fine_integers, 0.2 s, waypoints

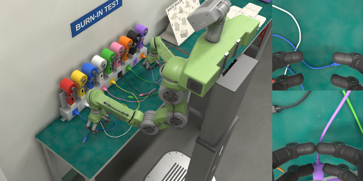R 521 -291 54, 17 -7 -98, 33 95 -1, 0, tips 19 -10 129, 18 5 129, -18 14 132, -18 -14 133. L 427 338 110, 0 0 -100, 0 100 0, 38, tips 18 27 131, 18 -27 131, -18 -27 130, -18 27 130. Base. Camera -344 1065 1531, 40 -55 -73, -79 -61 3
52088,-29138,5381,4881,29173,-666,0,1854,-961,12946,1842,546,12852,-1842,1439,13240,-1842,-1351,13257,42667,33822,10979,17,31372,-34,3817,1815,2703,13106,1842,-2713,13072,-1842,-2739,13035,-1842,2734,13033,0,0,0

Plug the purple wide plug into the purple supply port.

54665,-29300,2710,778,29470,-207,0,1854,-361,12646,1842,-254,12452,-1842,-261,12340,-1842,349,12357,42700,33824,10958,18,31380,-38,3838,1870,2778,13098,1842,-2667,13053,-1842,-2788,13019,-1842,2755,13021,-1,0,-1
